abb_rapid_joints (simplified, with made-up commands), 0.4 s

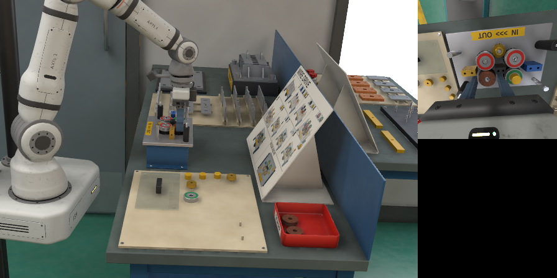R joints -37 9 118 -1 53 28, 394 249 97, 0 -1 -100, -16 99 -1, 45. Torso joints 411. Base. Camera 641 -1261 685, -10 92 -38, 99 13 6
MoveAbsJ [-37.0,8.8,118.1,-0.8,53.2,28.3], v10, fine, tool0;
g_MoveTo 45.0;
Set_torso [410.5];
Set_base [0.0,0.0,0.0];

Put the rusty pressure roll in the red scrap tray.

MoveAbsJ [-36.9,8.9,118.3,-0.8,52.9,28.3], v10, fine, tool0;
g_MoveTo 5.0;
Set_base [0.2,0.0,0.0];
